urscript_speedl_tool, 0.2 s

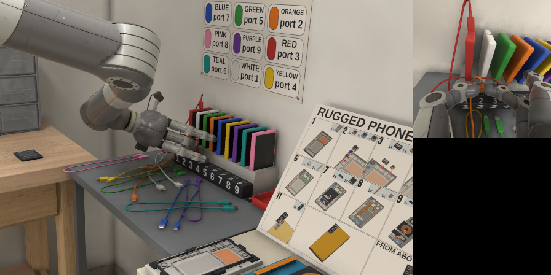R -35 400 1275, 81 41 43, 51 -12 -85, 7, tips 0 -17 159, 30 96 176, 0 14 160, -30 95 176. Base. Camera 473, 1 29 96, 100 -4 0

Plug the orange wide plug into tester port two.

speedl(in_tool([0.000, -0.001, -0.007, 0.05, -0.26, -0.03]), a=5)
rq_move(255)
set_thumb([0.000, 0.000, 0.000])
set_index([0.000, 0.000, 0.000])
set_middle([0.000, 0.000, 0.000])
set_ring([0.000, 0.000, 0.000])
set_base([0.000, 0.000, 0.00])
